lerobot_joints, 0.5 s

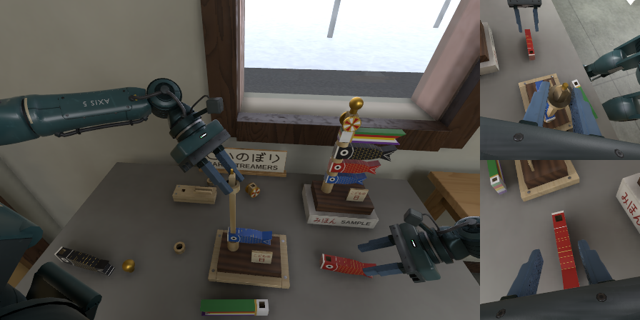R joints 78 39 -112 74 -34 53 -100, 477 -122 72, -18 71 -69, 97 24 0, 48. L joints 89 72 -92 111 -47 66 -71, 389 191 273, -11 -74 -67, -99 15 -1, 29. Torso joints 405. Base. Camera 106 37 594, 70 34 -63, 43 -90 0
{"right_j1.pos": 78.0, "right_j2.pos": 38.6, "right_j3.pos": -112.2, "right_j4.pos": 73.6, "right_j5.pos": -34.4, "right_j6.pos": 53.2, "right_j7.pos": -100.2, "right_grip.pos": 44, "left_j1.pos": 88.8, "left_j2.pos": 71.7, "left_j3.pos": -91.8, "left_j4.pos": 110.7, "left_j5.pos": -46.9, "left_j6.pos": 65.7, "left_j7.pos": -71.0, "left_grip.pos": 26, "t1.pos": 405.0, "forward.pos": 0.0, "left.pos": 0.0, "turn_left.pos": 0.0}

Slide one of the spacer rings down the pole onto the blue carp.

{"right_j1.pos": 74.8, "right_j2.pos": 35.5, "right_j3.pos": -111.5, "right_j4.pos": 70.3, "right_j5.pos": -34.4, "right_j6.pos": 51.8, "right_j7.pos": -101.5, "right_grip.pos": 44, "left_j1.pos": 74.2, "left_j2.pos": 68.0, "left_j3.pos": -95.7, "left_j4.pos": 105.1, "left_j5.pos": -51.4, "left_j6.pos": 55.2, "left_j7.pos": -83.5, "left_grip.pos": 0, "t1.pos": 405.0, "forward.pos": 0.0, "left.pos": 0.0, "turn_left.pos": 0.0}
